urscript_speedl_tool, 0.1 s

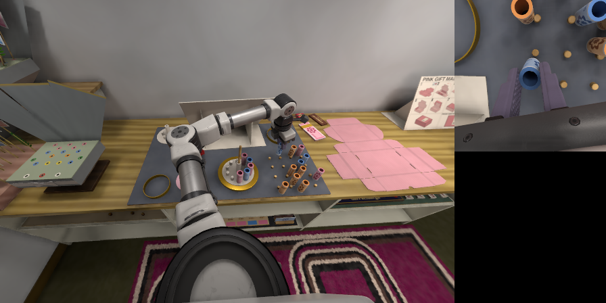R 254 504 496, 25 97 9, 31 1 -95, 23. Base. Head -3 48. Camera 615, 0 74 67, 100 0 0

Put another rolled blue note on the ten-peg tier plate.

speedl(in_tool([-0.144, 0.124, -0.114, -0.08, 0.00, 0.38]), a=5)
rq_move(207)
set_base([0.000, 0.000, 0.00])
set_head([0.00, 0.00])
